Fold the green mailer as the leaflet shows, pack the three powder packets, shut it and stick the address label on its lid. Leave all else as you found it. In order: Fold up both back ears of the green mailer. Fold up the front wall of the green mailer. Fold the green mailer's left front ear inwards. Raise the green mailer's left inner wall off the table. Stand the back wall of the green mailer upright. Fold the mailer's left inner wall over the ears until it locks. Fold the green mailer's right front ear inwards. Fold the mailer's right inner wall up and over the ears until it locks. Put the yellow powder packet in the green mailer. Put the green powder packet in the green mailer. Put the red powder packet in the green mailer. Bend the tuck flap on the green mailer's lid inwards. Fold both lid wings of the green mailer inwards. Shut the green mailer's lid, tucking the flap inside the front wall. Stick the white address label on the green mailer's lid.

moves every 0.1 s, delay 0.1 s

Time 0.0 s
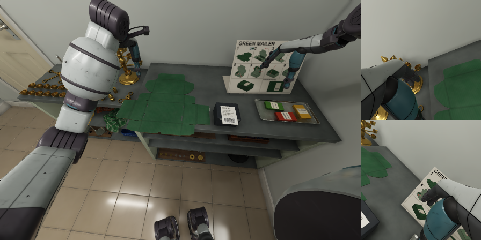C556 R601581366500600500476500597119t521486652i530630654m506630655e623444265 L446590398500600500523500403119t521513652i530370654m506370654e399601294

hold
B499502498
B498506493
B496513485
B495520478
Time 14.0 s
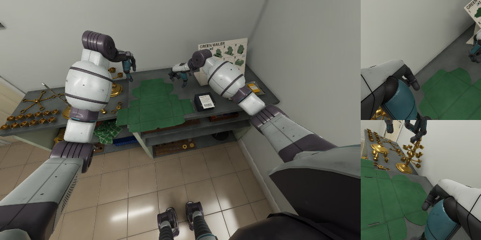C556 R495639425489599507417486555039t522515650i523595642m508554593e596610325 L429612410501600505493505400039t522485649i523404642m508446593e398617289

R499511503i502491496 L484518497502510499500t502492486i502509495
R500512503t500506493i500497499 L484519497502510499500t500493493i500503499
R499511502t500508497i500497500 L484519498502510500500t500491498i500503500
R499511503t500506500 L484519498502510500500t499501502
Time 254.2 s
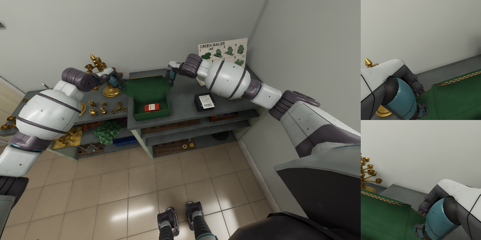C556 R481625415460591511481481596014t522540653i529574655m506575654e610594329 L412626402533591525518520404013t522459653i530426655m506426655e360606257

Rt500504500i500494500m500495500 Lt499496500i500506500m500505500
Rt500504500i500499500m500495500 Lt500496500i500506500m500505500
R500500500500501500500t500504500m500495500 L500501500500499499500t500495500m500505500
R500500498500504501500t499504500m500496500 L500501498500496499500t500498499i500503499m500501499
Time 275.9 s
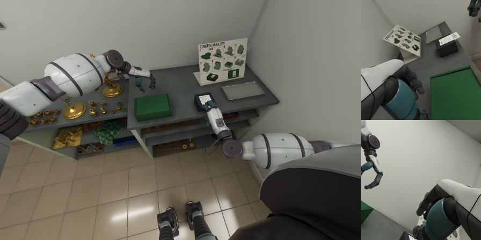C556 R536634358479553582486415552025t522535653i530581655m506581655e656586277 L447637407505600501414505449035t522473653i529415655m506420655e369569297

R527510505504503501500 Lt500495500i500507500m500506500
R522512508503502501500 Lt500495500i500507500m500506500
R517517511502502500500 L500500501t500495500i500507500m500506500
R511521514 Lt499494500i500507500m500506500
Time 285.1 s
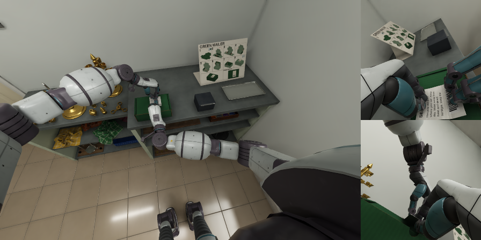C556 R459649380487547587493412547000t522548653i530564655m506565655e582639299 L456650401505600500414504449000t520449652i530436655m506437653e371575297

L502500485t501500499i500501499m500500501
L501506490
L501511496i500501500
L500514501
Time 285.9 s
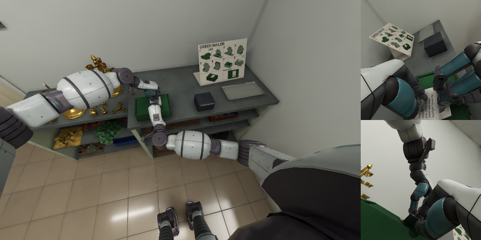C556 R459649381487547587493412546000t522547653i530564655m506565655e582639300 L457651397505600501414505448000t521450652i530436655m506437654e369575295

Li500506498
Lt501493498
Rt500507498i500496499m500498499
R499499501t500502500i500499500m500499500
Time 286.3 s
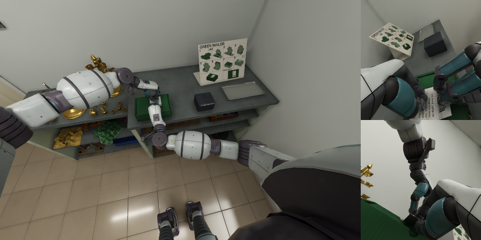C556 R459649381487547587493412546000t522547653i530564655m506565655e582639300 L457651397505600501414505448000t521449652i531436655m506438654e369575295

Rt500499500i500501500m500501500
R500498501
R500498501t500499500i500501500m500501500
R500498501i500502500m500502500
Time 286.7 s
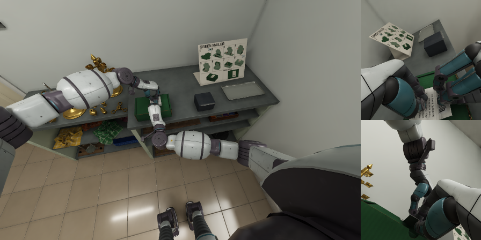C556 R459648381487547587493412546000t521545653i530564655m506565655e582639300 L457651397505600501414505448000t521449652i531436655m506438654e369575295

R500498501t500498499i500504500m500504500
R500498501t500494499i500509500m500509500
R500498500t500493499i500510500m500509500
R501498496t500494500i500507500
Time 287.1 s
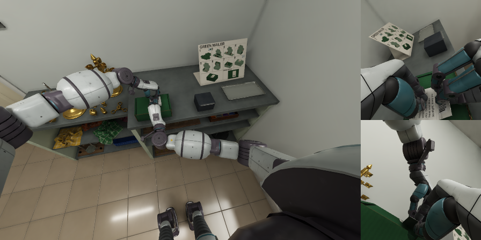C556 R459647381487547587493412546008t521541653i530569655m506570655e582639300 L457651396505600501414505448000t521449652i531436655m506438654e369575295

R502499492t500496500
R502499489
R502498487
R502495484t499499499
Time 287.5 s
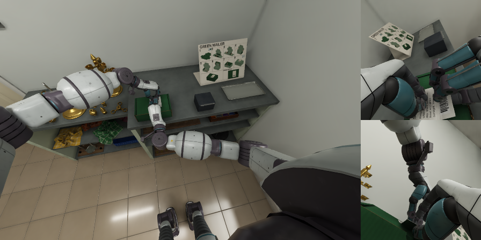C556 R459647379487547587493412546020t522535653i530576655m506576655e583639298 L457651396505600501414505448000t521448652i531436655m506438654e369575294

R502491481t499500499e506501496
R504488473t499503499e508501494 Li498506498
R506486464t499506498e510503488
R508485456t499508498e511506483
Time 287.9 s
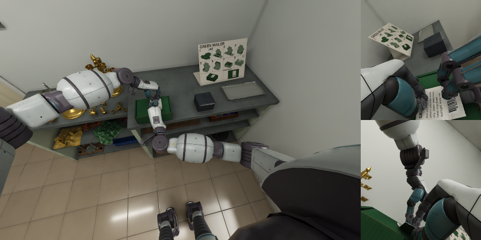C556 R461644372487547587493411546026t522530654i530576655m506576655e585640297 L457651396506600500414505449000t523448652i531436655m506439653e368575294

R509488460t500504500e510506484
R505494476t500503501e505504490 Li500507497
R501499494
Rt500502500
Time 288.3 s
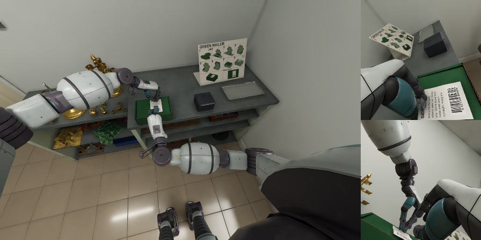C556 R463638356486547587493412546018t521538653i530576655m506576655e589642291 L457651396506600501414505449000t521448652i530435655m506438653e368576295

hold
Rt500501500
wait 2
R499503503
hold
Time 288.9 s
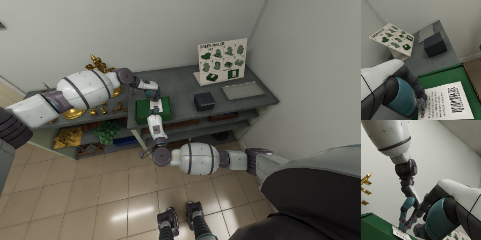C556 R464638356487547587493412546016t521540653i530576655m506576655e589642291 L457651396506600501414505448000t522448652i530435655m506439653e368575295

hold
hold
L498505500
L499499498500501501500
L500492492e494492496
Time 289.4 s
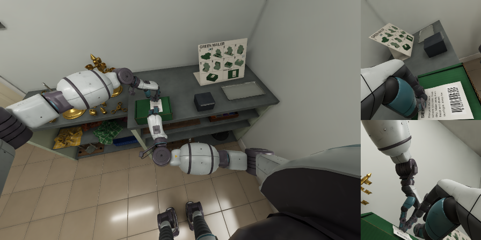C556 R464639356487547587493412546016t521540653i530576655m506576655e589642291 L457651396505600501414505448000t521447652i530435655m506438653e368575294

L502487485500501500500e490489493
R500500499 L504490476e487492489
L506501471e487498486
L504509479e492502489
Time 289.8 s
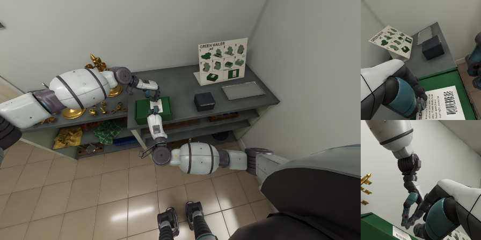C556 R464639356487547587493412546016t521540653i530576655m506576655e589642290 L458647389505600501414505450000t521448652i530435655m506438654e364572291

L502513490e498505495
L501517497e502508498
L500513500t501497499i499505498m500499500e502506500
L500499499t500501500i500503499
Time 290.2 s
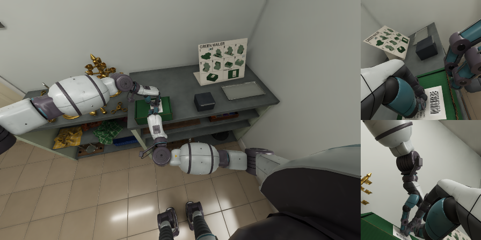C556 R464639356487547587493412546016t521540653i530576655m506576655e589642290 L459651383505600501414505449000t521448652i530435655m506438654e362573288

L500490496t500499500
L502488487t501495499i500506498m500501500
L504493478t502493498i499506498
L505503478i499507497
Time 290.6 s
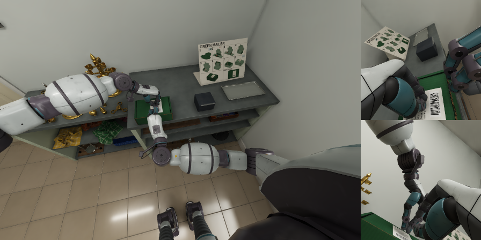C556 R463639356487547587493412546016t521540653i530576655m506576655e589641290 L460648381505600501414505449000t521449652i531435655m506437654e360572286

L503508486
L501515494e500503498
L500517500
L500511502t501497499i500504499m500500499
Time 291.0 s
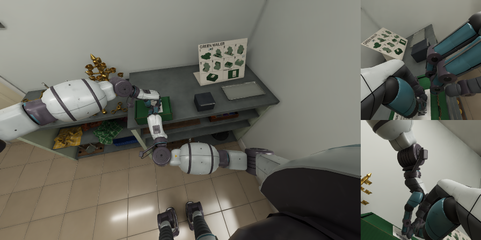C556 R464639356487547587493412546016t521540653i530576655m506576655e589642291 L461651374505600501414505449000t521448652i530436654m506438654e358573284

Lt501498500m500499500
Lt501495499i499506498m501500500
Lt501494498i499507497m501501499
Lm500502499
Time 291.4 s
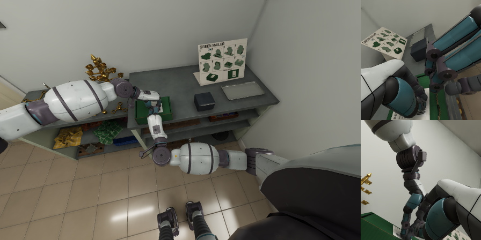C556 R463639357487547587493412546016t521540653i530576655m506576655e589642291 L461652375505600501414505449000t521448652i530435655m506437654e359573285

hold
R503499500t500498500i500502500m500501499 L500506500t501495499i500506498m500501500
R517495495498501500500t500495500i500505500m500505499 L499495499t500511503i500490503m500484504
R531490489495501499500t500492500i500509500m500508500 L496482498t500536505i501464505m498458506
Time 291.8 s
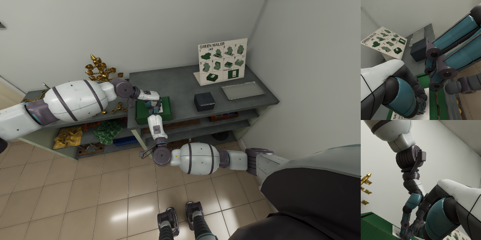C556 R465639356487547587493412547017t521539653i530577655m506577654e589641290 L461651374505600500414504449000t520448652i530435655m506437654e359573284

R539486484495501499500t500490500i500511500m500510500e536488492 L492465495501501500500t498557501i500446501m500443502
R540486482495501499500t500489500i500511500m500511500e537485493 L487458490t501550498i500448496m500450497
R539488482495501499500t500488500i500511500m500511500e536485491 L476465486t501534495i499468494m501471495
R535490485495501499500t500488500i500511500m500511500e533486490 L466474483
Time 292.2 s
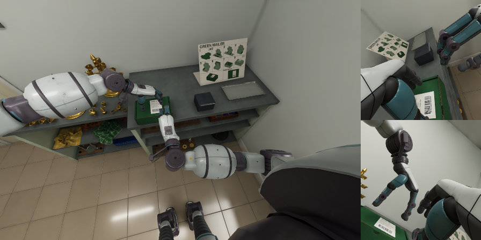C556 R481633349488554583492416554041t521527653i530589655m506589654e603637287 L456637371505600501413505450106t520503654i530378656m505377656e354567281

R521494492t500488500i500511500m500511500e520492493 L457482481t501507498
R507498497499501500500t500489500i500511500m500511500e506498498 L453486479
Rt500489500i500511500m500511500 L450489477
Rt500489500i500511500m500511500 L450489478e480488459
